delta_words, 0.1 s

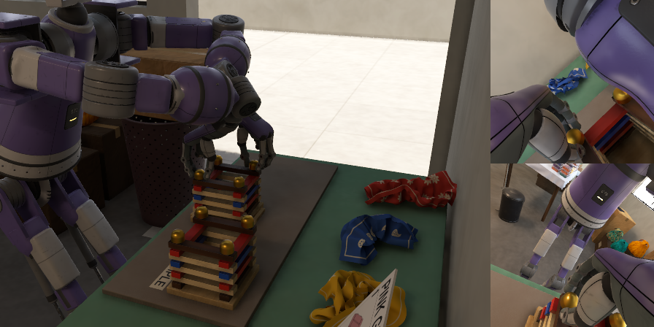R -104 494 1100, 0 100 0, -85 0 53, 21, tips 15 29 124, 24 65 125, 6 66 125, -10 41 66. L 24 495 1158, 0 100 0, -85 0 53, 20, tips 15 -29 125, 24 -64 126, 7 -64 126, -10 -40 66. Base. Camera 634, 0 39 92, 100 -1 0

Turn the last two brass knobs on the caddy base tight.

R down 1 cw 16 close 17t501514495i498490498m500491497r500500498 L down 2 cw 16 close 17t502479492i498510496m499509495r500500497 B500500500
